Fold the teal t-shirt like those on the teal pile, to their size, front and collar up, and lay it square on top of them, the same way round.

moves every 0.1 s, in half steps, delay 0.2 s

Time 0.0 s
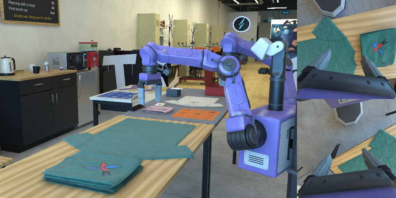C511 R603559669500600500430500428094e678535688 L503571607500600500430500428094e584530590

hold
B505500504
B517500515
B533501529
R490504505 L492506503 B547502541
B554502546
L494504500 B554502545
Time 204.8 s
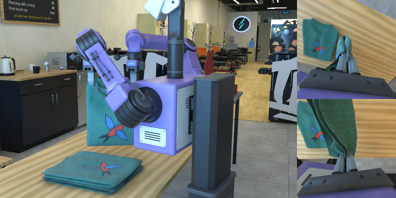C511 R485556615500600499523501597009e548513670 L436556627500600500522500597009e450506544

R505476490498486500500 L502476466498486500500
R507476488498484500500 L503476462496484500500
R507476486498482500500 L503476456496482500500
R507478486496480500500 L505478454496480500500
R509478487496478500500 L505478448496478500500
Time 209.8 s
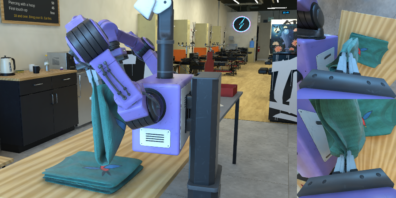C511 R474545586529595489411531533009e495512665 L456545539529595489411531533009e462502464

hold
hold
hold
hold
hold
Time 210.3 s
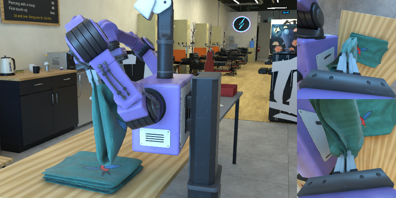C511 R474545586529595489411531533009e495512666 L456545539529595489411531534009e462502464

hold
hold
hold
hold
hold
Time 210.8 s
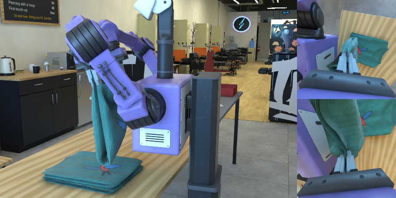C511 R474545586529595489411531533009e495512666 L456545539529595489411531534009e462502464

hold
hold
hold
hold
hold
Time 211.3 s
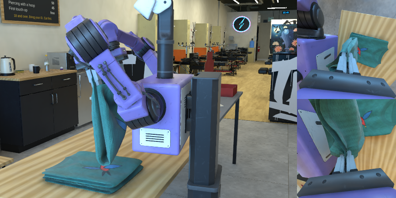C511 R474545586529595489411531533009e495512666 L456545539529595489411531534009e462502464

B497500500
B486500500
B471500500
B459500499
B457500499
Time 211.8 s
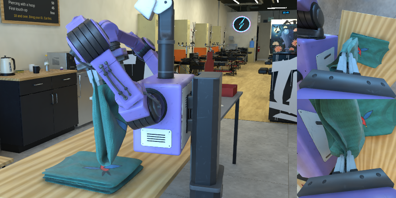C511 R476545586529595488411532533009e497512665 L458545538530595489411532533009e464502464

B464500499
B480500499
hold
hold
hold
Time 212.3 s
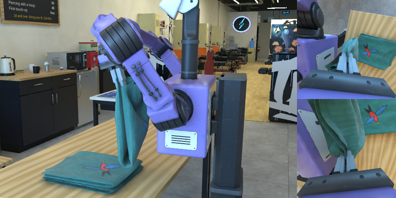C511 R496544580528595489411530534009e515512660 L478544533528595489411530534008e482502459

hold
hold
hold
hold
hold
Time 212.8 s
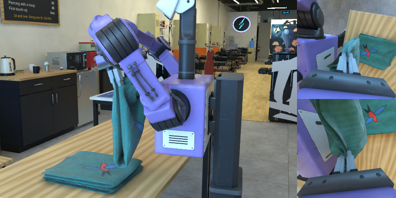C511 R494544581528595489411531534009e514512660 L476544533528595489411531534009e481502459

hold
hold
hold
hold
R508500495500500496500 L504500494498502496500
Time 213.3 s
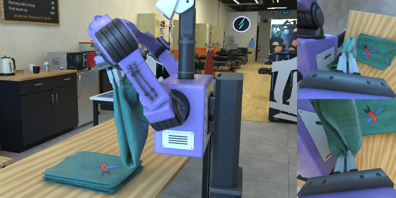C511 R493545581529595489411531534009e514512660 L476545534529595489411531534009e481502459

R517502487498502494500 L511502487498502494500e493510491
R530502478497504490500 L517502479497504492500e489516485
R534504470497506490500 L522504475497506490500e487520485
R538506468495508488500 L524506474495508488500e487520485
R538508468495508488500 L524510476495508488500e487520487
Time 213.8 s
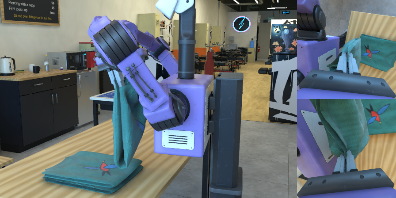C511 R496545579532594487413534535009e514512660 L477545532531594487413534535009e480503458

R538512470493508487500 L524512478493508487500e487520487
R536514472493508487500 L524516478493508487500e487518489
R534518474495508488500 L521518479493508487500e489516491
R530518476495508488500 L519518481495508488500
R525520480495506490500 L515520483495506490500
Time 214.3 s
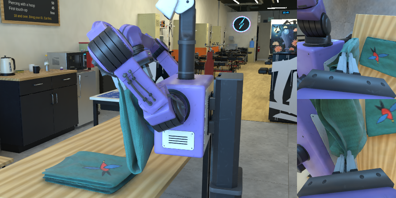C511 R504547573538591482418542538009e512514660 L482547527538591482418542538009e478507455

R521520483495504490500 L513520487497506492500
R519520487495504492500 L511520491496504494500
R515518491 L509518493496504494500
R508512495
hold
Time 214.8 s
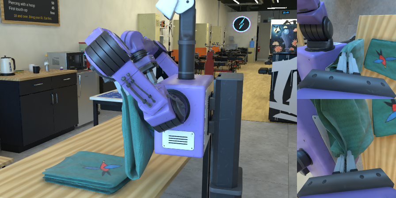C511 R508551569543587478422549540009e510516660 L485551524543588478422548540009e476510454

L502502500
R500500500500500498500
hold
L500500500
hold
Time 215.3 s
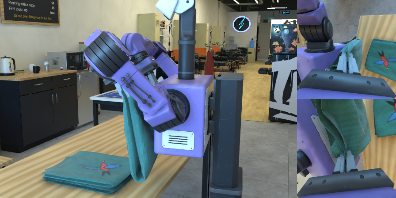C511 R509552568544587477423550540009e510517660 L485553523544587476423550540008e476510454

hold
hold
hold
hold
hold
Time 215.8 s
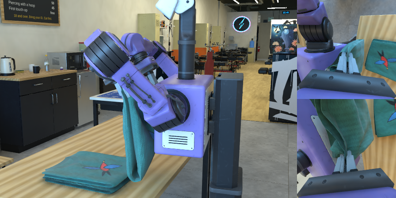C511 R509552568544587477423550540009e509517660 L485553523544587476423550540008e476510454

hold
hold
hold
hold
hold
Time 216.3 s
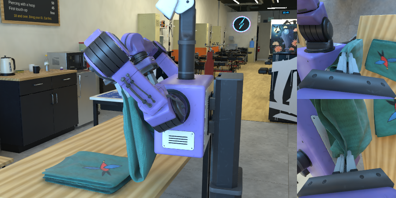C511 R509552568544587477423550540009e509517660 L485553523544587477423550540008e476510454

hold
hold
hold
hold
hold
hold
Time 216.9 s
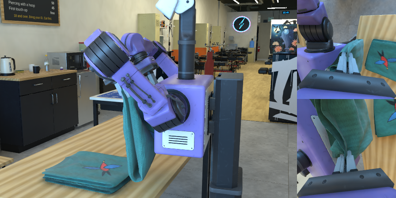C511 R509552569544587477423550540009e509517660 L485553523544587477423550540008e476510454

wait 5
R500510498 L498510500
R498522496 L496520498500498500500
R494532496500502498500 L494530496
R490536495 L490534495
R488534497 L488534497
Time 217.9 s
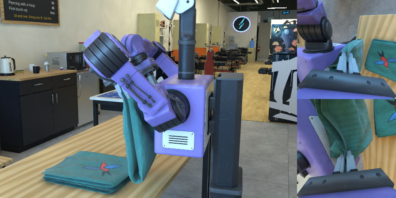C511 R509554568544587477423550540009e509517660 L485554523544587477423550540008e475511454

R486532501 L484532501
R480528505 L478530505
R471526508500500502500 L471526508
R461522513 L461522511502500502500
R455518517500500502500 L455518515
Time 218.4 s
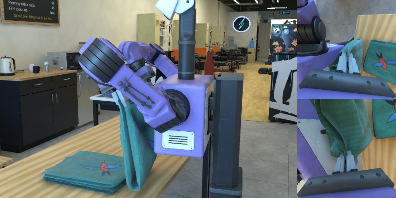C511 R506561568545586477424550541009e507519661 L482561523544587477423550540008e472514453

R451514519502498502500 L453514519
R449510521 L453510519502498502500
R446506523502496504500 L453506519502498504500e479506519
R446506523 L453506519502496504500
R446508523502494504500 L453506517500494504500
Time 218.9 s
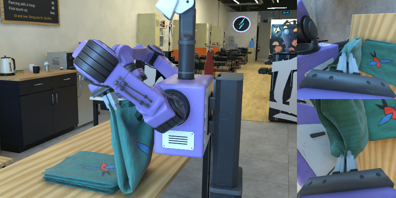C511 R497564572544587478423549541009e506521661 L473564526543587478422549540008e469515456

R448510523502494502500 L457510517500494502500
R448516523502492502500 L459514517502494502500
R450522523500492502500 L461522517502494502500
R453526521500492502500 L463526516502494502500
R455530521500494502500 L465530516500492502500
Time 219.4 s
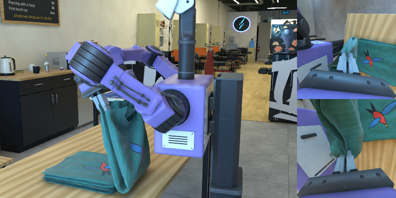C511 R486566576543588480420547538009e505522660 L464566530543588480420547538008e465516460

R459532519500494502500 L467532516
R461532517 L469532514500494502500
R465530516500494500500 L471530514
R467528516 L473528512500496502500
R471526514500496500500 L475526510500496500500
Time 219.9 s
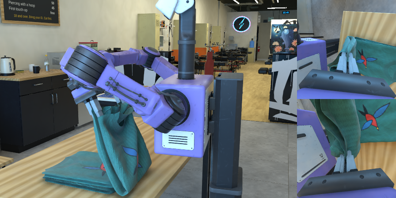C511 R477573580542589482418546535009e502524659 L457572533542589482418546534008e461518463

R473526514 L477526511500496500500
R475524512500496502500 L479524509e484518507
R479522511 L483522509500498500500
R486516507 L488516505
hold
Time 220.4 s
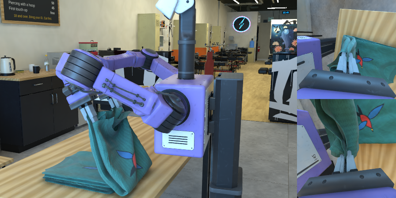C511 R471578583543589483418546533009e500526658 L452578535543589483417546533008e458521466

R498502500
hold
hold
hold
hold
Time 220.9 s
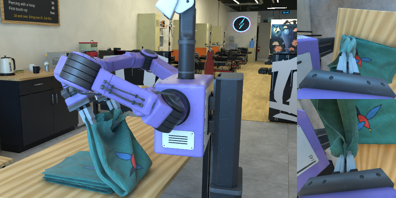C511 R470579584542589483417546533009e499526658 L451579536543589483417546532008e456522466

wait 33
R490504503 L492504505
R479510509500498500500 L483510509
R471516512 L473518514
R465522516 L467522516500498502500
R461526517502498500500 L463526518
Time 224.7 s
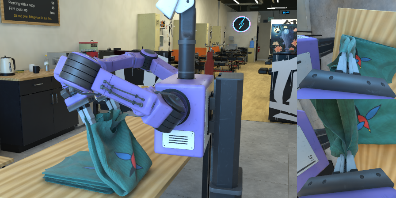C511 R469580584542589483417546532009e499526658 L450580536543589483417546532008e456522467

R459528517 L461528517502498502500
R457530517 L459530517
R457534519 L457534517
R455538521 L455536519
R455540521 L455540519e478530531
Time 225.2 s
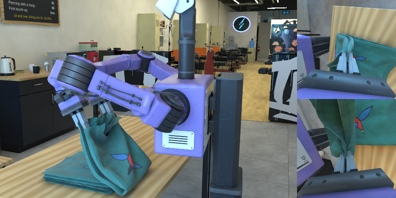C511 R461585587543589484417546532009e496528656 L443585540542589484417545532008e453525472

R455544521498498500500 L455542519
R455544519 L457544519500500500500
R457546519 L457546519498500498500
R459548519500500498500 L459548519
R459548519 L459550517
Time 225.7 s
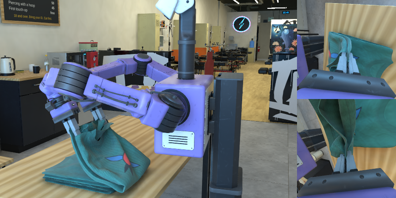C511 R452593591543589484417546531009e492532653 L434593543542589484417545532008e448530478

R461550517500500498500 L459550517
R461548515 L461548515500498498500
R465548516498498498500 L463548516
R467546516 L467546514
R469544514498500498500 L469544514498500498500e488542535
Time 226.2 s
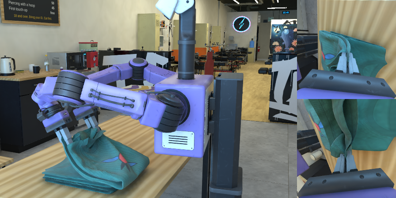C511 R444603595544588484418547532009e488537649 L426603547544588483417547531008e445536487

R471542512498500498500 L471542512e490538533
R473540512 L475540512498500498500
R475538510500500498500 L477536511500500498500
R479532509500500498500 L481532509500500498500
R488522505 L486522505
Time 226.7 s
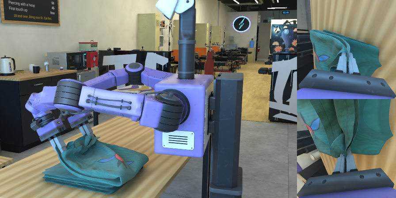C511 R437612598546587483419549531009e484543645 L419612550546587483418549531008e443544494

hold
hold
hold
hold
hold
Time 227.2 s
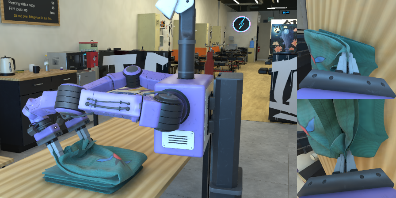C511 R435616599547587483419550531009e482546643 L416616551546587483419549531008e442547497

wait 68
R496502502498498500500 L498502502498500498500
R494504504498498498500 L496506504
R490508503496498496500 L492508505496500496500
R490510505 L490512505
R488512505496500496500 L490512505498500494500
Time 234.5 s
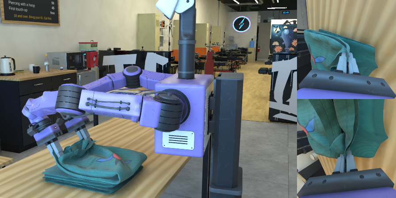C511 R434616599547586482419550530009e482546642 L416616551547586482419550531008e442547498

R488514505498500496500 L490514505498500494500
R488514503498500494500 L490514505498500494500
R490516503498498494500 L490516505496500494500
R490516503498500494500 L490516503496500494500
R490516505496500494500 L490516503
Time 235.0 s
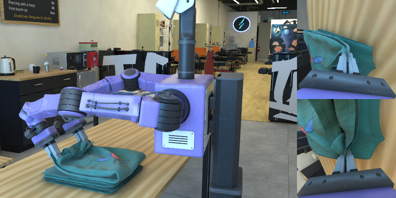C511 R432619600550584481421554530009e480549639 L414619552550584481421554530008e442551504

R492516503496500494500 L490516503498500494500
R492516503 L492516503
R494516502498498496500 L492514501498500494500
R494514502 L494512502
R496508502 L496508502
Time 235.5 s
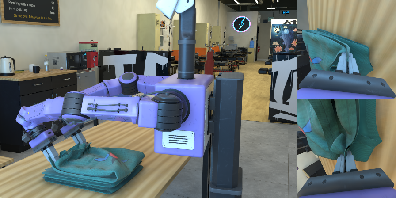C511 R430622600554582479423557529009e478553634 L412622553554582480423557529008e443555510

R498504502500500498500
hold
hold
L500500500
hold
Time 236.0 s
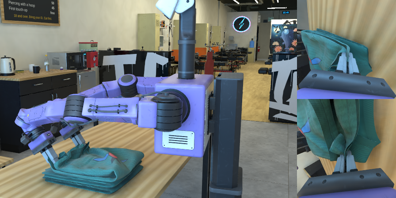C511 R429623601555581479424559528009e477555631 L411623553555581479424559529008e444558513

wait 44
R500500500500500500512 L500500500498500500512
hold
hold
R496498502500500502500 L496498502502500502500
R490496503502500506500 L490496503504500506500
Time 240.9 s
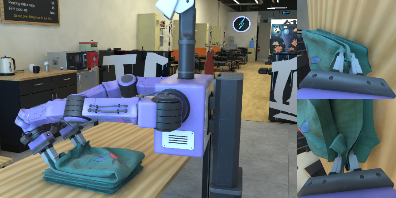C511 R429624601555581479424559529021e477555631 L411624553555581479424559528020e444558513

R484494505503500512500 L482494505505500510500
R478492507505500514500 L478492507505500514500
R475490508507500516500 L475490508505500516500
R471486510507500516500 L473486510505500516500
R471484510507500516500 L471484510505500516500
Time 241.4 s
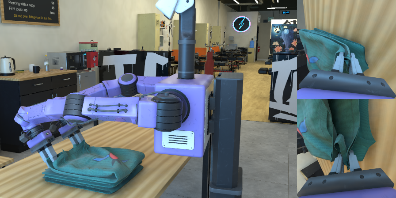C511 R427623602550584481421554529021e478554632 L409623554550584481421554530021e444557513

R469482512505500514500 L469480510505500514500
R471480512505500514500 L469478510505500514500
R471476510505500514500 L471476510507500514500
R475472510505500516500 L473472510507500516500
R477468509505500516500 L477468511507500516500
